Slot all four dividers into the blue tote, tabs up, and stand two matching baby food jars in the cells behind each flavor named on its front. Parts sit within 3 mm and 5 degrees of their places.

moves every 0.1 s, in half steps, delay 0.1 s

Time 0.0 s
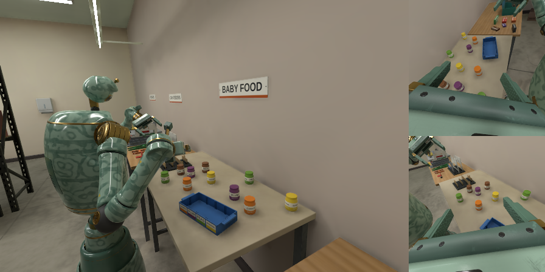C513 R466558440504534594599487500110e417595385 L420549527572546448431541440110e336561600

hold
R498496499e497494495 L498496499
R498488499e490480487 L498488499e498486499
R498476499e487464481 L498476499e494474498
R498466499e485452480 L498464499e491462495
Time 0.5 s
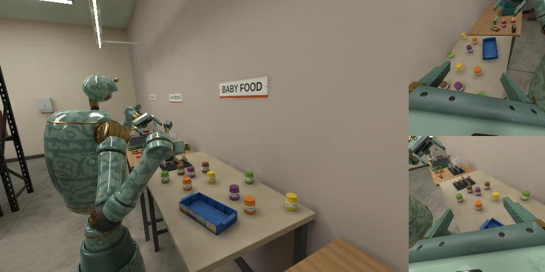C513 R466556440504534594599487500110e416593384 L420547527572546448431541440110e336560600

R498456499e487446481 L498456499e491454495
R498448499e493444481 L497450500e494450495
R500448500e498446483 L499448502e495450496
R500454500e496450486 L500454500e495454496
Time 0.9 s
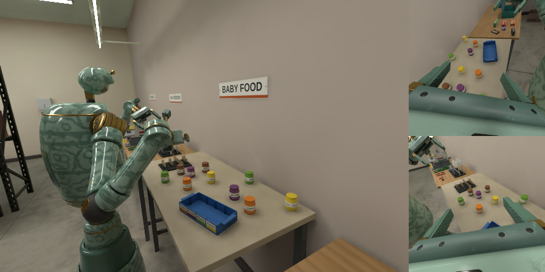C513 R465545440504534594599487500110e414581379 L419537526572546448431541440110e335550599

R500460500e493456489 L501460498e494458495
R500460500e496456492 L500460500e494458495
R499458502e496454492 L500458500e494456495
R500458500e495454491 L500458500e494458495
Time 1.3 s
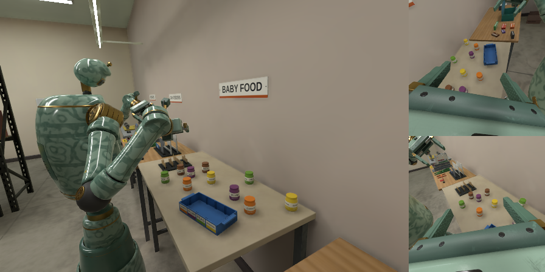C513 R466536440504534594599487500110e414570377 L419527526572546448431541440110e334539598

R498458499e495454491 L499458502e494456495
R498460499e494456492 L499462502e493458496
R500460500e495456493 L500462500e495460496
R500458500e498454493 L500458500e497458497
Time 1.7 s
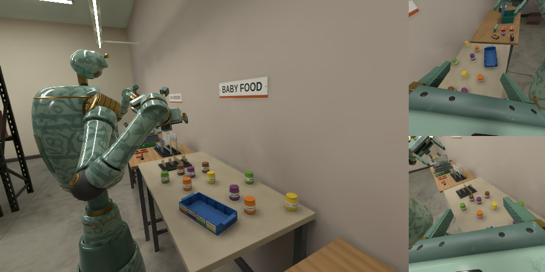C513 R465527440504534594599487500110e413560375 L419518527572546448431540440110e332530597

R500458500e498456493 L500458500e497458497
R500464500e495458493 L500462500e495460496
R500462500e495456493 L500462500e495460496
R500460500e495454493 L500460500e497458497
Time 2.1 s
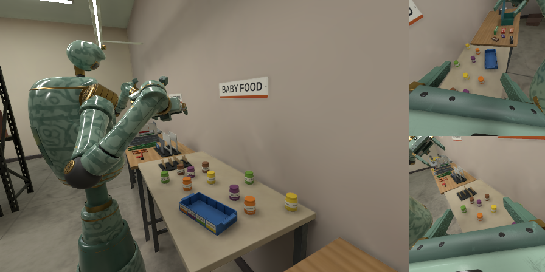C513 R466518440504534594599487500110e412550373 L420509527572546448431540440110e332521596

R499460502e495454493 L500460500e494458498
R500466500e491456495 L500468500e493462496
R500478500e488464495 L499478502e493472496
R500490500e492480494 Le496486499
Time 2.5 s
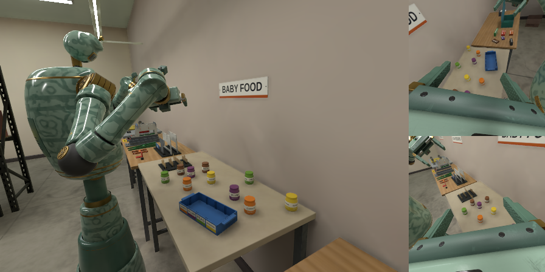C513 R466510440504534594599487500110e411539372 L420501527572546448431541440110e331512596

hold
hold
hold
hold
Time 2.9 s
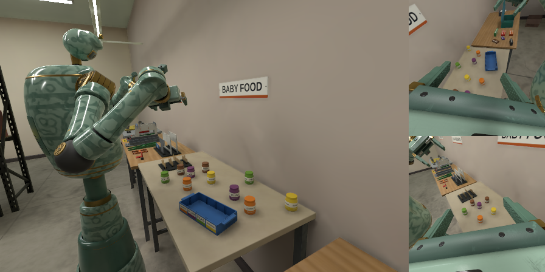C513 R466510440504534594599487500110e410537371 L420501527572546448431540440110e330510595

hold
B501497496
B504491486
L503498497 B508483474
B512475463
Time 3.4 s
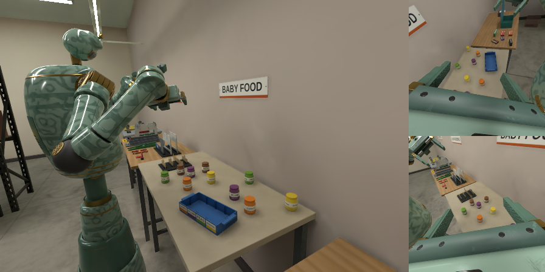C513 R466509438506535594599487498110e410537369 L421501525571546446430541441110e334510595

B514467452
B516461443
B518456435
B520453430
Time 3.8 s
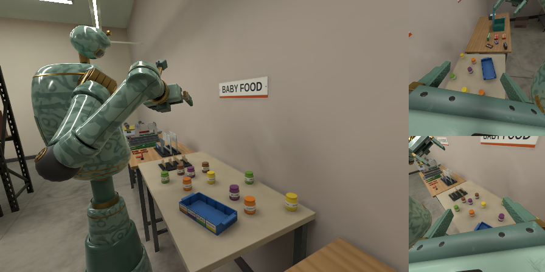C513 R474510415519535592598487484110e408537356 L443501508563546437422540452110e365510590

B521450426
B521449425
B520449426
B520450427
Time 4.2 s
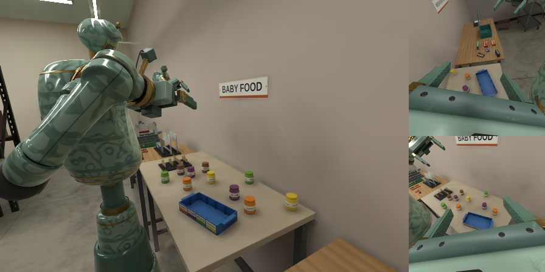C513 R480510379539535585592487463110e402537335 L470501476547546425413540471110e412510574

B519453431
B518458438
B515464447
B513470456
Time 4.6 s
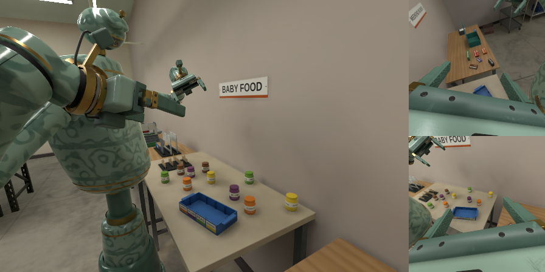C513 R477510343556534575582488444110e392537318 L488501441530546416409540490110e452510549

B510478467
B506486479
B503494491
hold
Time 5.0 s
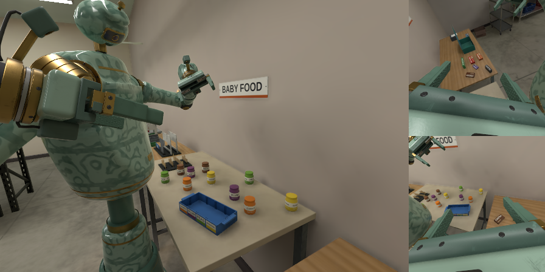C513 R473510326564534569576488436110e385537310 L494501422521546414409540499110e470510533

hold
hold
hold
hold
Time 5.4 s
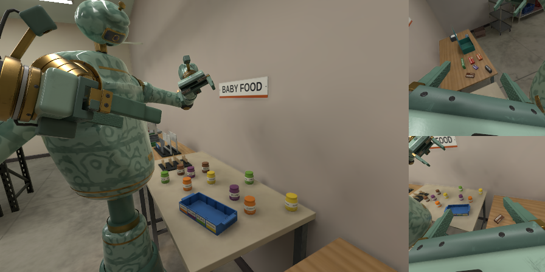C513 R472509327564535569576487436110e386537310 L494501423521546414409541499110e470510533

L500500500
hold
hold
hold
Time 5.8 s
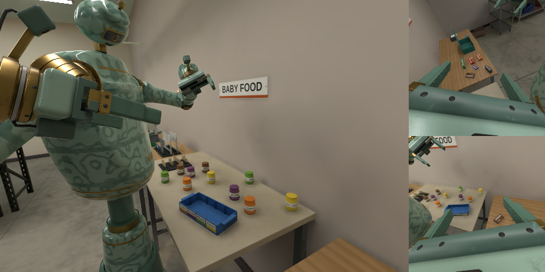C513 R472510326564534569576487436110e386537310 L494501422521546414409541499110e470510533

R513498497500492503460 L511512512494496501460
R528494495501484506460 L524526530489492501460
R546492492499476507469 L539540553482488503460
R562490492499468510500 L547550568476482504460
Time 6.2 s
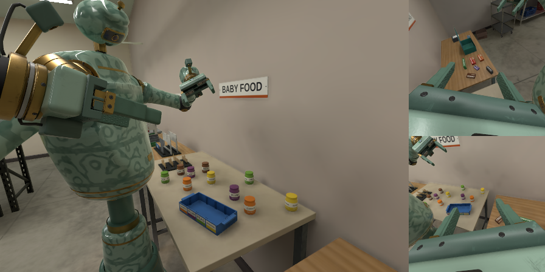C513 R475509325559536573580489441070e389534305 L496504425523542412409540495077e466514536

R575494492503466513500 L547554575476478504460
R583502494504468514500 L544554581478474505483
R590514505508476515500 L539550585479472506500
R591528516513488516500 L535548586481470507500
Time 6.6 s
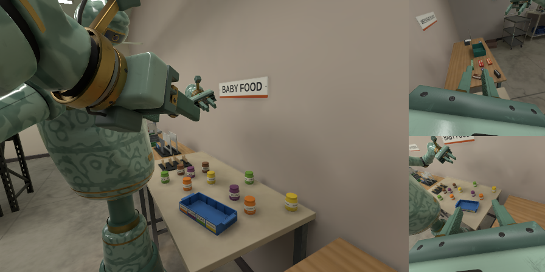C513 R491508324535539585593498463064e408517291 L506515442537527411410534474022e446522547

R583546525517504517500 L531546588481468507500
R570562532518520515500e529480496 L525542586482468506500
R550566539518530513500 L519538586484468507500
R535566542516534508500 L516536584485468508500
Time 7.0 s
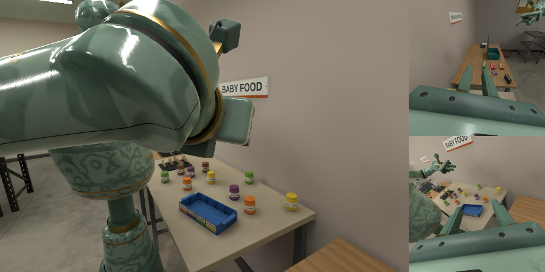C513 R510518329531532590592514463064e421505287 L514525461556517419418524449022e429522554

R524568540513536506500 L512536583486468507500
R518568541512536505500 L510536584486466507500
R511566540509538502500 L509534583486466507500
R504566539507538501500 L505530582486466507500
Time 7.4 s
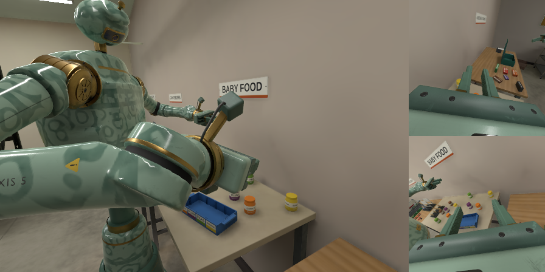C513 R516533338551526582579524444064e415518291 L517533480573513433432513428022e417518557

R499568538506538502500 L500530581488466508500
R498570537503538503500 L499530580488466508500
R493572536500538503500e475502505 L499530580486464507500
R491570536496538505500 L496528577489466507500
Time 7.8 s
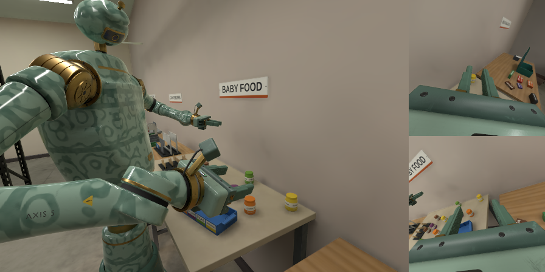C513 R516549346572524565560527425064e406527296 L517540498587512453452501412022e410512559

R486566538495534506500 L494526573491466505500
R484564531495532506500e563456474 L492524569491468505500
R484570523490532509500e541508501 L491524568489468507500e490486502
R477580525486532514500 L486526569489466507500e489492501
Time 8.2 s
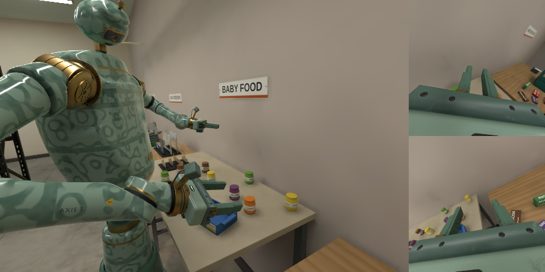C513 R514564354585528544537527411064e414518291 L516546514596513475476493403022e407507561

R471580528483528520500 L482526571491464505500e481504497
R470578530482524524500 L481526573491464505500
R471574528483518527500 L480526571491464505500
R471572525483514530500 L478528570489464507500
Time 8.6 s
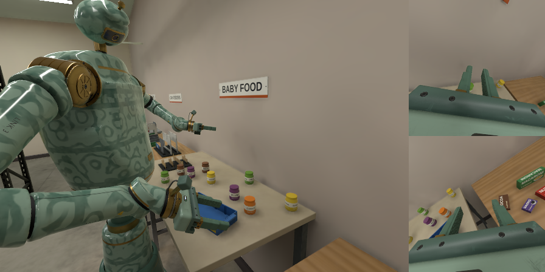C513 R508581360588544521514519403064e417530297 L512552530599517499502485401022e403507560

R472566521483510533500 L478526567491464505500
R471560520485504534500 L476526566491464505500
R473554517486500535500 L475526565491464505500
R476548514487498534500 L472526562491464505500e485522490
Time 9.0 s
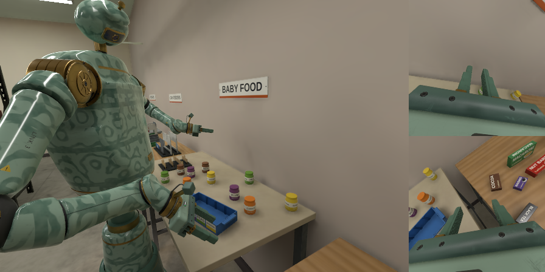C513 R501596365575565507503508400064e420540304 L507558545594522525529478407022e397512558

R478538510490496531500 L469526562492464506500e486518491
R484528507494496523500 L467528561492464506500e486522488
R491514505497496513500 L467528558492464506500
L464528559492464506500
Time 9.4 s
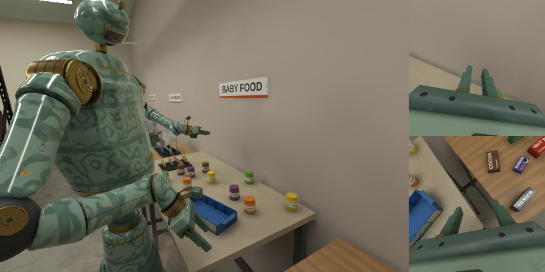C513 R497605368559580503505500400064e425544308 L501564559583528547554474420022e394516556

R498500499 L463528557492464506500
L461530556489464507500
L461530553489464507500
L458530551491464508500
